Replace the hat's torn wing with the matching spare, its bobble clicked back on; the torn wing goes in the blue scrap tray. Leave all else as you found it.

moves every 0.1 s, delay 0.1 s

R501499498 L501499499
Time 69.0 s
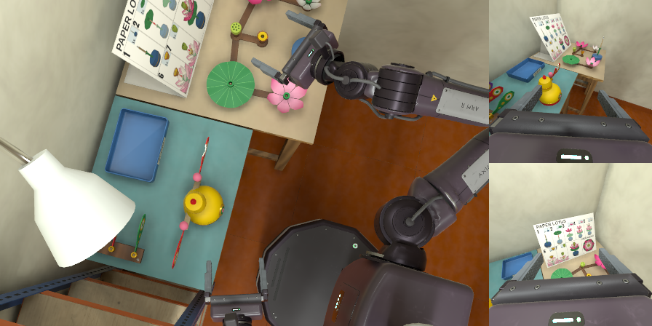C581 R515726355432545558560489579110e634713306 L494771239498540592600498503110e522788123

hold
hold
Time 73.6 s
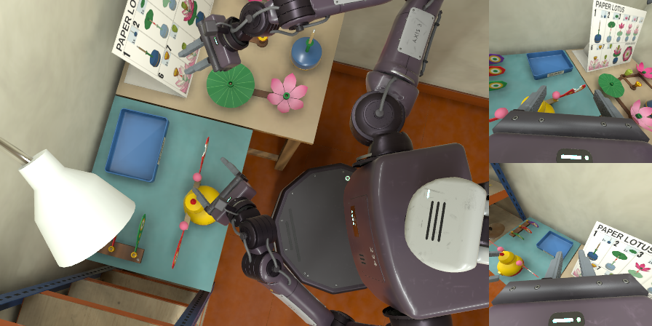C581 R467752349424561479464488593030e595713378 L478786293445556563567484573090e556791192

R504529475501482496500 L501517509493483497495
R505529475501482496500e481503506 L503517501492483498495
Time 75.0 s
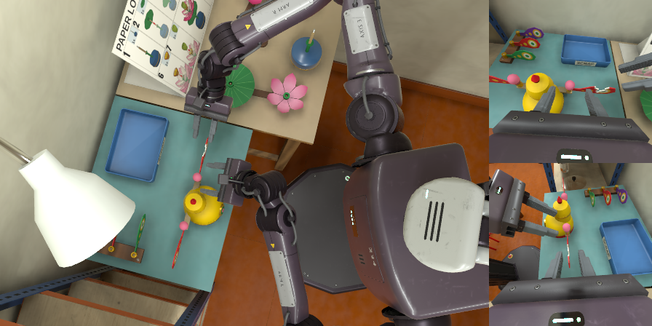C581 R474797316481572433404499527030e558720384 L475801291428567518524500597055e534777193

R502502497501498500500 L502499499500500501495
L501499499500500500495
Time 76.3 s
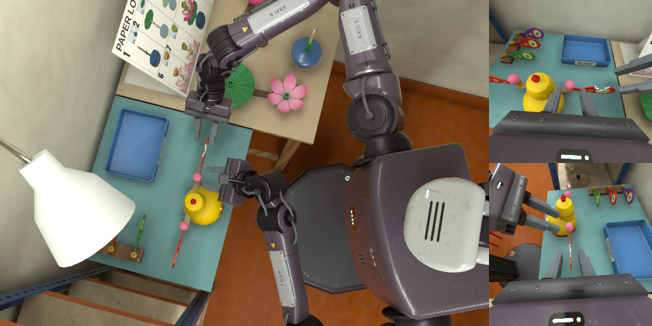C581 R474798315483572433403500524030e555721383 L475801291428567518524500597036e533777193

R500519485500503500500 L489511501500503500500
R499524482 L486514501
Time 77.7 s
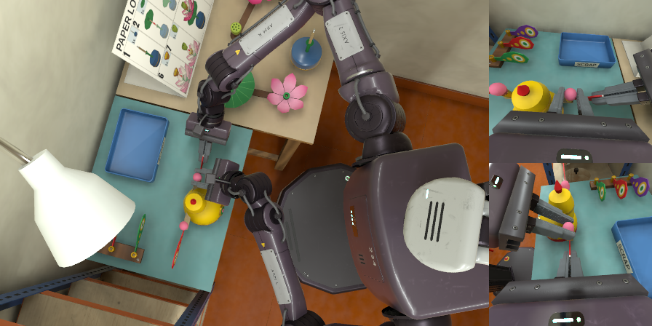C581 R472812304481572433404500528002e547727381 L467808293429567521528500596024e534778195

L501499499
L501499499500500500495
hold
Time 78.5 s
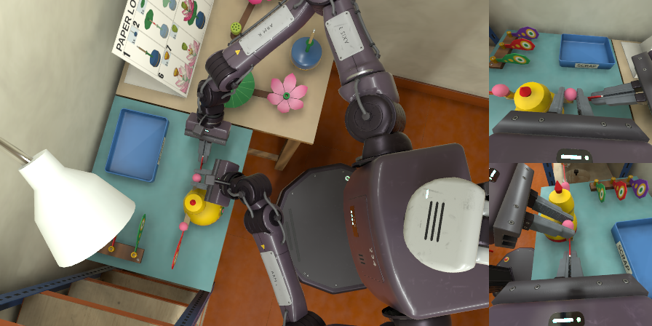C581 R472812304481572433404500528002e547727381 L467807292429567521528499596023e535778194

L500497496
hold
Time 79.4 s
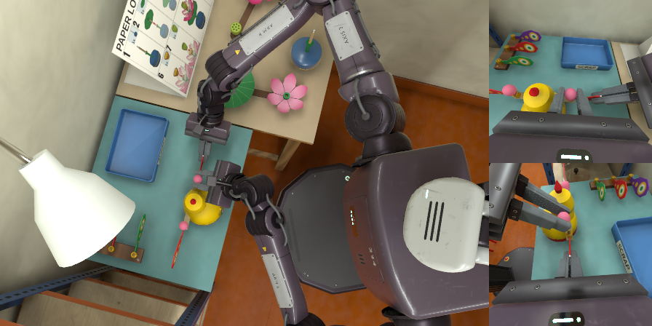C581 R472812304481572433404500528002e547727381 L469802291429567521528500596023e535778193

R501496499504500499500 L530495494
R501495499504500499500 L521497496
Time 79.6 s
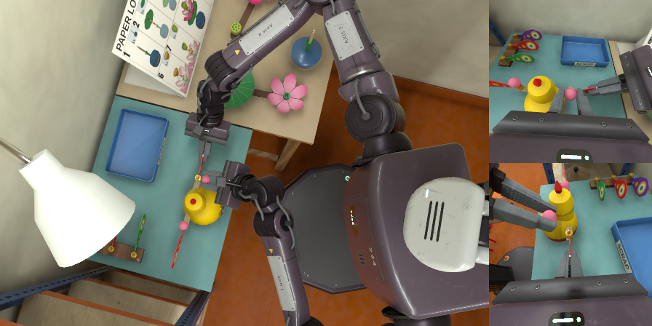C581 R472812304481573435404500528002e547727381 L476800290429567521528500596023e535778190

R501489499 L511498498
R501482500 L504499499
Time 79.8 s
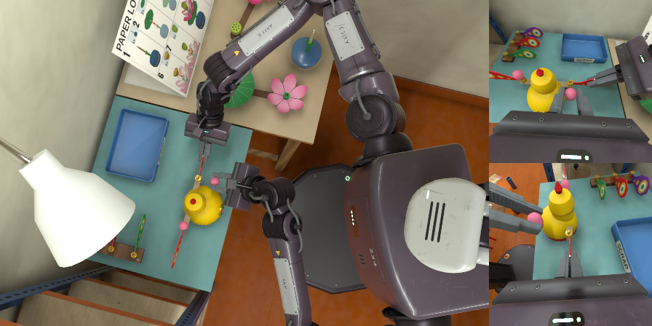C581 R472811304482575437404500528002e546727381 L480800288429567521528500596023e534777189

R500479500
R499479500
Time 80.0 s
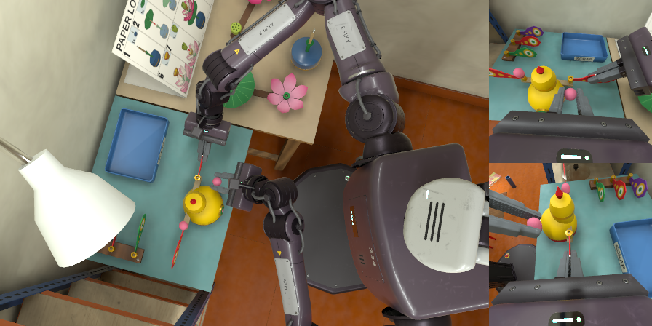C581 R472807304482576437404500528002e547726382 L481799288429567521528500596023e534777188

R495485501
R492494501
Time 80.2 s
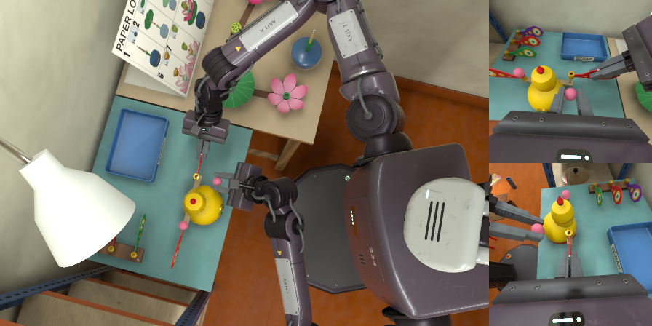C581 R472803304481576437404500528002e548725382 L481799288429567521528500596023e534777188

R492498500
R496499501
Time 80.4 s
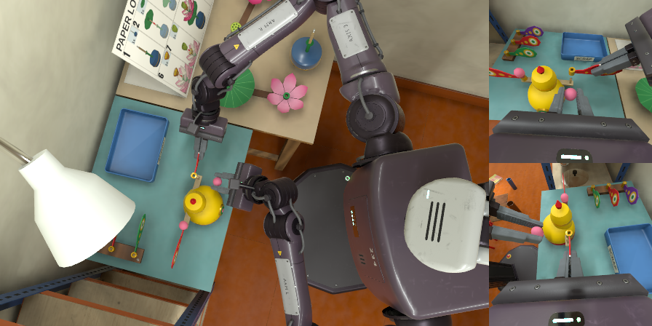C581 R471801305482576437404500528002e547725382 L481799288429567521528500596023e534777188

hold
hold
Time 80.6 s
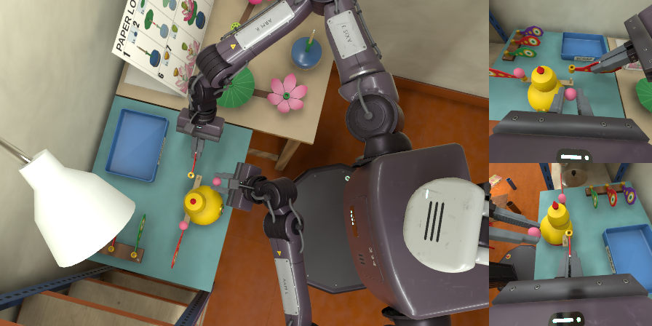C581 R469801305482576437404500528002e547726381 L481800288429567521528500596023e534777188

hold
hold
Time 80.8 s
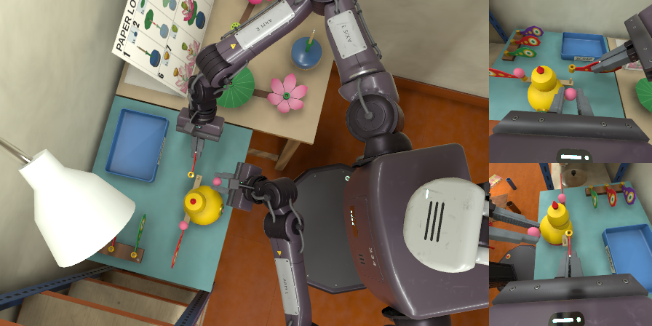C581 R469801305482576437404500528002e547726381 L481799288429567521528500596023e534777188

R492500500500504500500
R483501501500509500500
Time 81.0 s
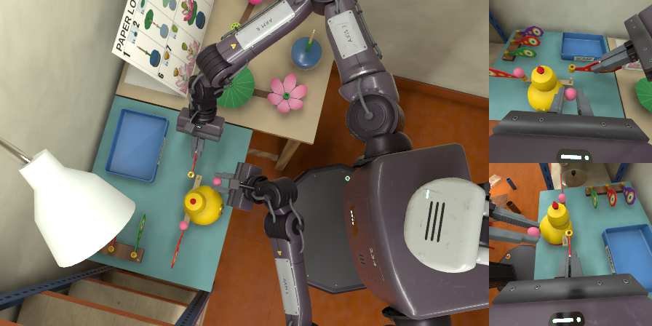C581 R469801305482576437404500528002e547726381 L481799288429567521528500596023e534777188

R474502502499513500500
R467502503499516501500
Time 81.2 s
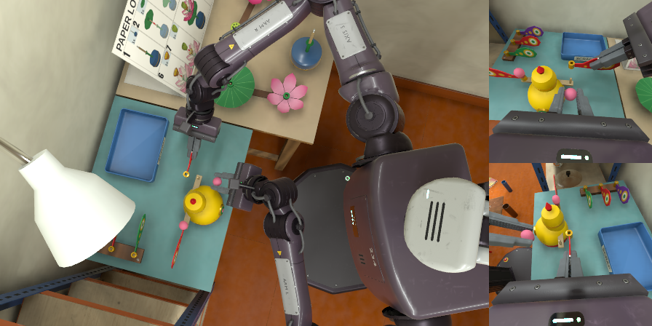C581 R465802306478576438406500534002e545726381 L481799288429567521528500596023e534777188

R463502504500518501500
R462502504500519501500
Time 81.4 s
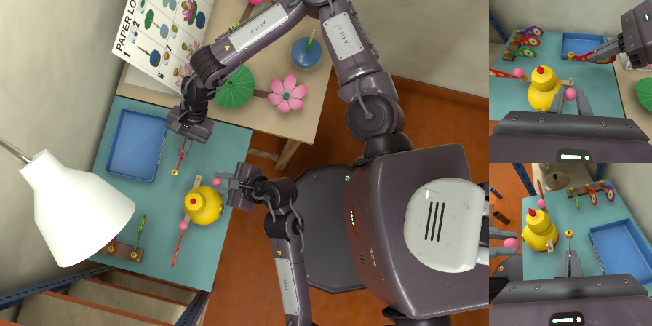C581 R457802307471575441411501545002e543728380 L481800288429567521528500596023e534777188

R463502504499519501500e484505493
R463502504500519501500
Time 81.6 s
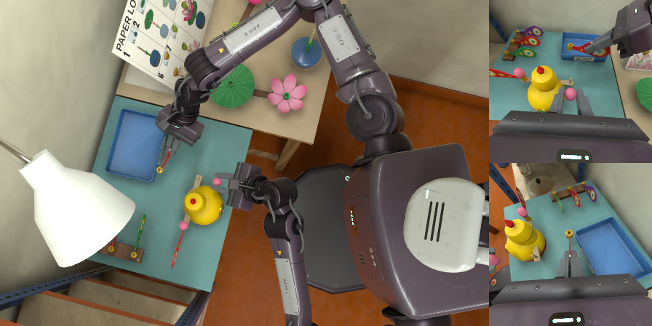C581 R449803308462575445418500557002e540730379 L481800288429567521528500596023e534777188

R463501505500519501500
R464503505500518501500
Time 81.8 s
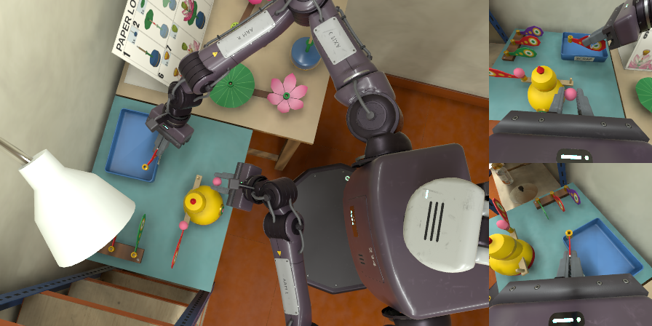C581 R440804309454574451427500568002e536731377 L481800288429567521528500596023e534778188

R467509505500517501500
R472516503500514501500
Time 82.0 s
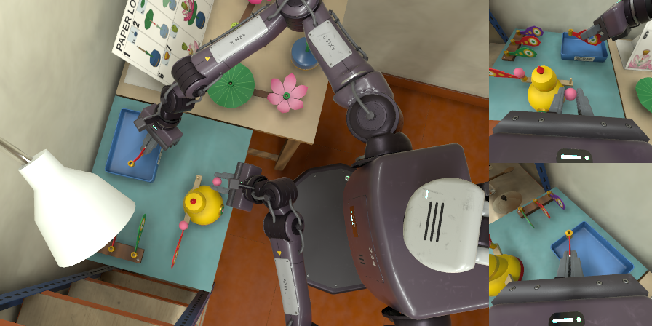C581 R432805310448574458437500578002e532733375 L481799288429567521528500596023e534778188

R483525502500509501500
R494532501500504501500
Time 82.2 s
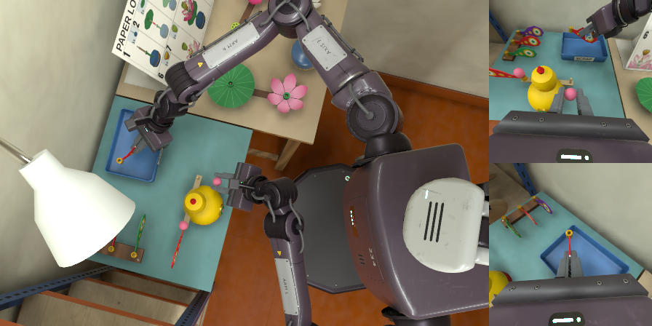C581 R425808311443574463446500584002e528735372 L481800288429567521528500596023e534778189

R501530500
R502524499
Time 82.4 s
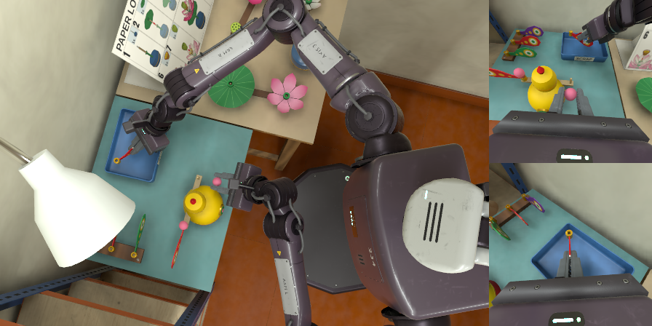C581 R423815312442573465449500586002e526738370 L481800288429567521528500596023e534778189

R501514500
R502507499500500500528
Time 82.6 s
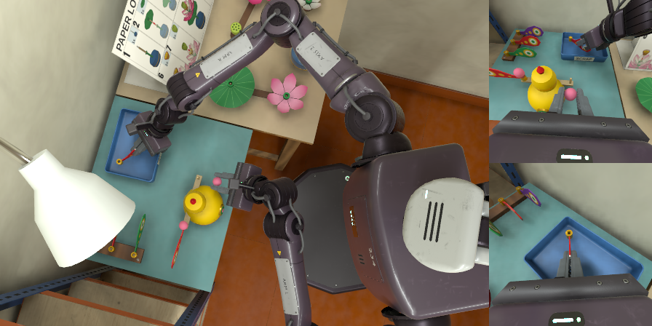C581 R423821312441573465449500586002e526740369 L481799288429567521528500596023e534778189

hold
R501500499
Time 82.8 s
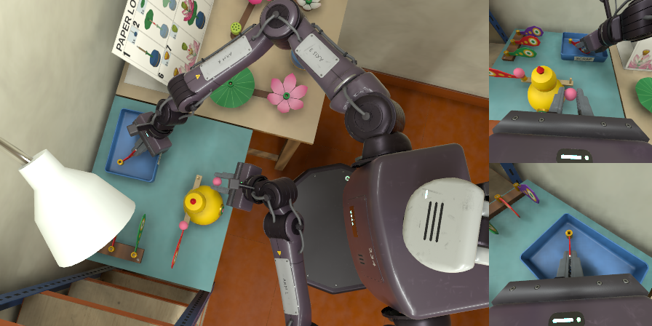C581 R423823312441573465449500586002e526741369 L481799288429567521528500596023e534778189

R501499499
hold
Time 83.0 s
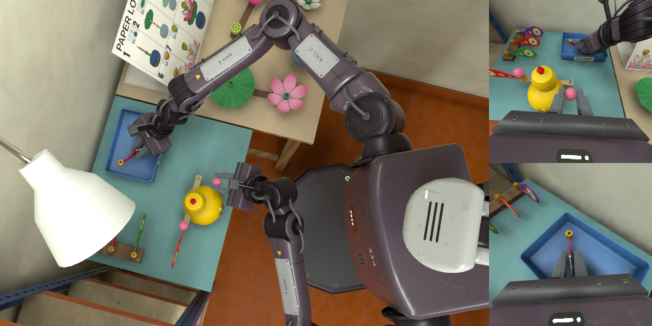C581 R423823312441573465449500586013e525741369 L481799288429567521528500596023e534778189

hold
hold
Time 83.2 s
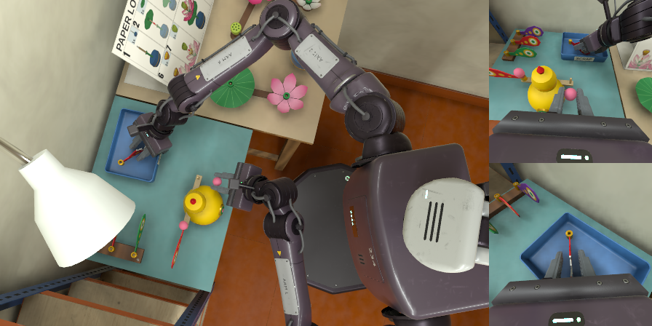C581 R423823312441573465449500586030e525741369 L481800288429567521528500596023e534778189

hold
R503487501
R505474501
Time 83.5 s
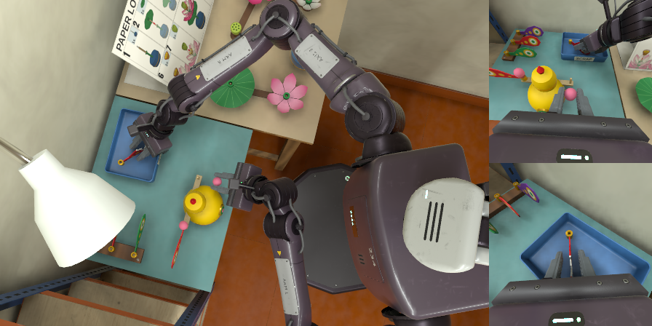C581 R423823312441573465449500586030e525741369 L481800288429567521528500596023e534778189

R505463500500499500500
R505461496500496500500
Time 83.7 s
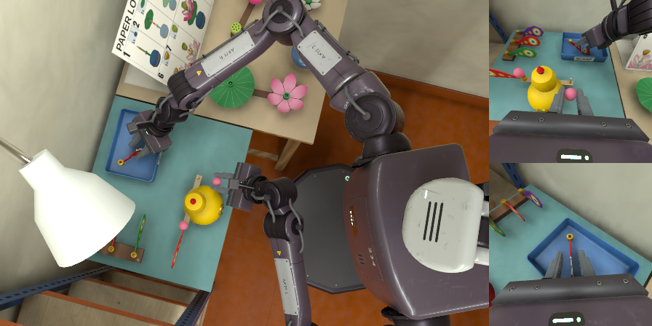C581 R424816312441573465449500586030e527739370 L481800288429567521528500596023e534778189

R500470483499491501500
R496484470499485501500
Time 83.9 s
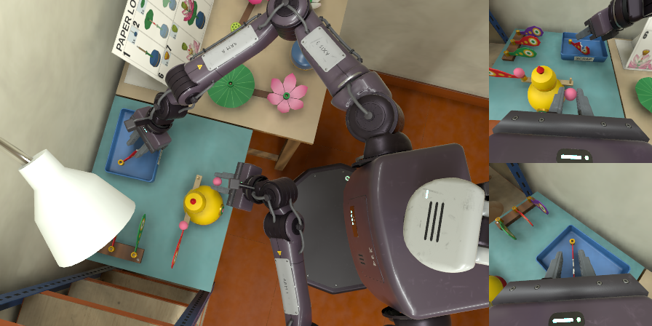C581 R425808311442573463446500584030e529736372 L481799288429567521528500596023e534778189

R492494463499482501500
R491498462499482501500
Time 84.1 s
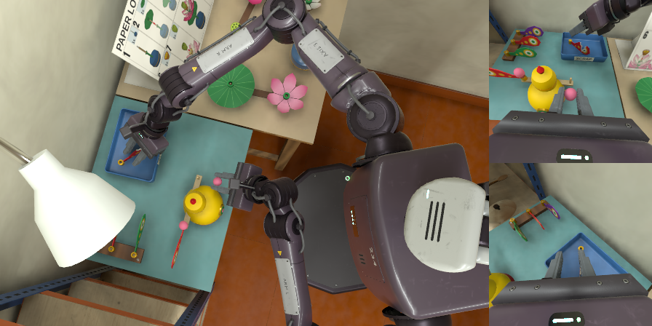C581 R423805304447572455435500576030e526736370 L481799288429567521528500596023e534778188

R492501462499482501500e472503475
R492501463498482501500
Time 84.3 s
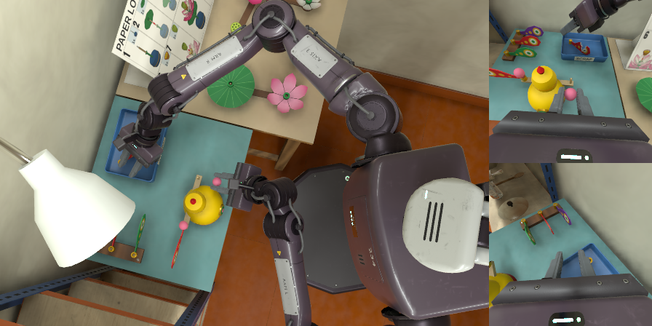C581 R421806297452572449428501569030e520738366 L481800288429567521528500596023e534778189

R492501463498482501500
R493501463499482501500
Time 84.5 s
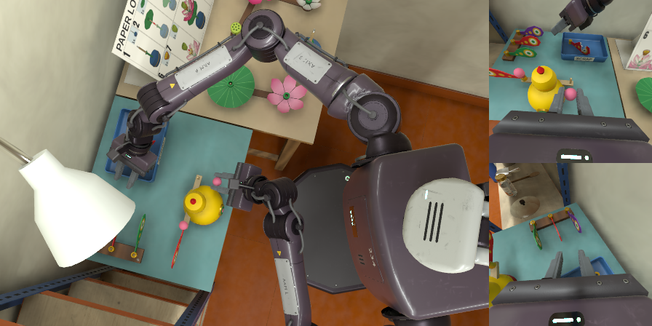C581 R419806287461570440417501556030e515738361 L481799288429567521528500596023e534777189

R493501465499482501500
R493500468499484501500
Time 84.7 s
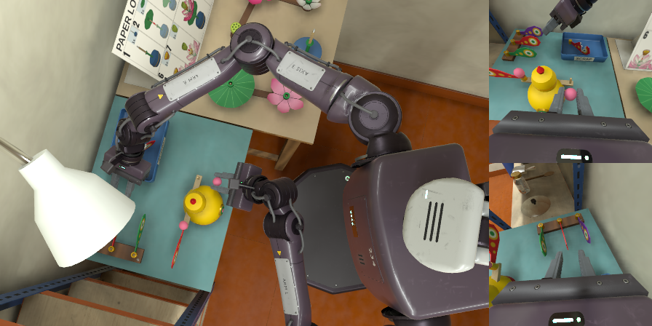C581 R417807279469569435410501543030e509738353 L481799288429567521528500596023e534777189

R496500475499488501500
R498500484500492501500
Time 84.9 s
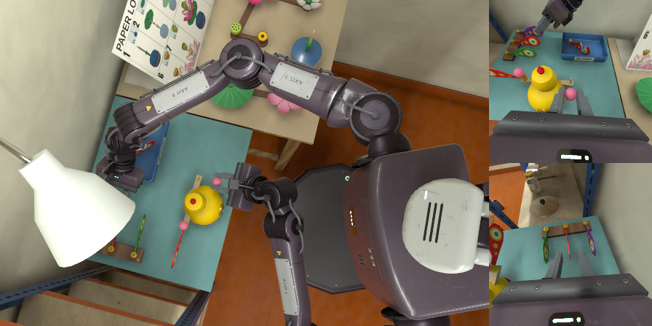C581 R415807273477569431405501533030e503738345 L481800288429567521528500596023e534777189

R500499493500496501500
R501498496
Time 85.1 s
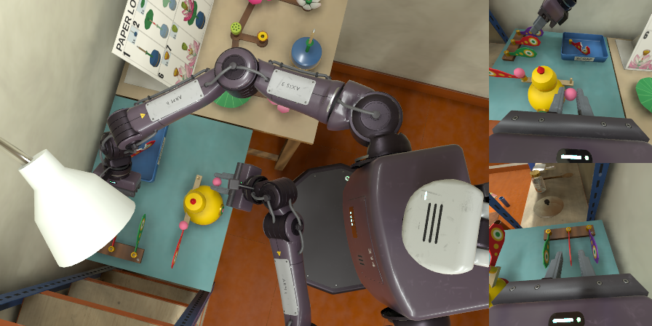C581 R414807270480568430404500528030e500737340 L481800288429567521528500596023e534777189

hold
hold
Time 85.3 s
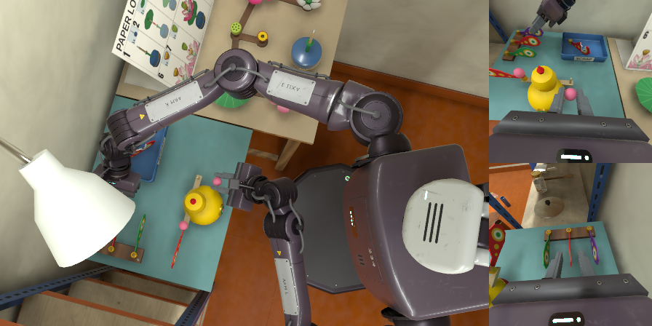C581 R414807270480568430404500527030e500737339 L481799289429567521528500596023e534777189

hold
R501507494500499500500
R500515488
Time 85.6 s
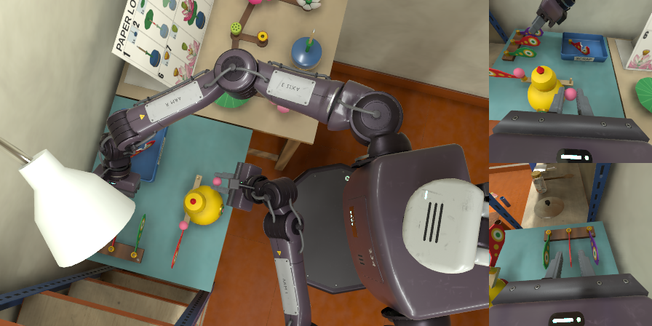C581 R414807270480568430404500527030e500737339 L481799288429567521528500596023e534777189

R499521483
R499522481
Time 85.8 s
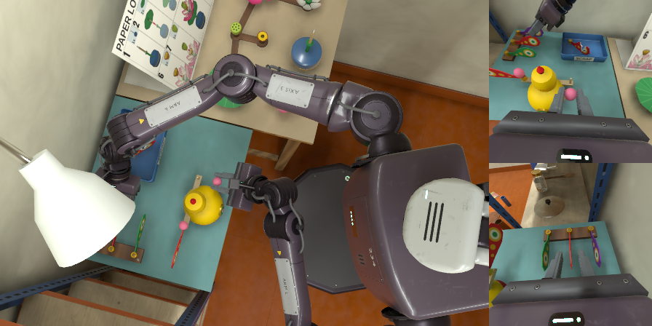C581 R414811267481568429404500526030e499739335 L481799288429567521528500596023e534777189

R498520481
R498517484
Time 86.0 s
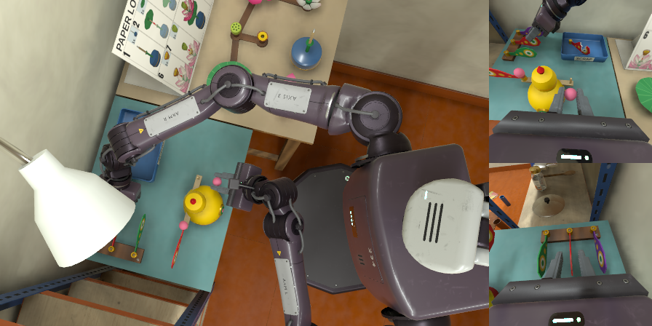C581 R413816263481568429404500526030e498741330 L481800288429567521528500596023e534777189

R499511488
R500506491500500500470
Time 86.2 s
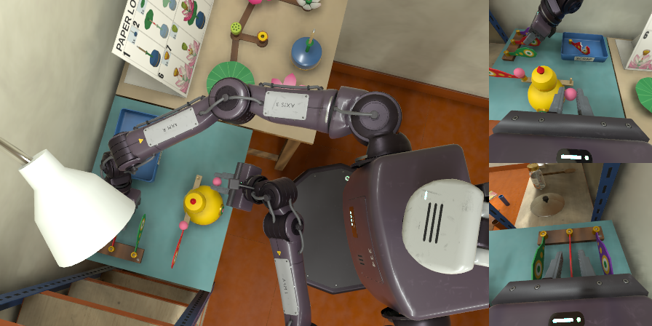C581 R412820259481568429404500526030e497743325 L481800288429567521528500596023e534777189

R501503495
R502501498
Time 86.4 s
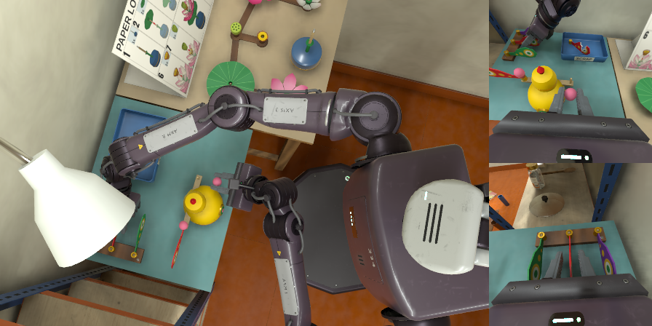C581 R411822257481568429404501526030e496744321 L481799288429567521528500596023e534777189

hold
hold
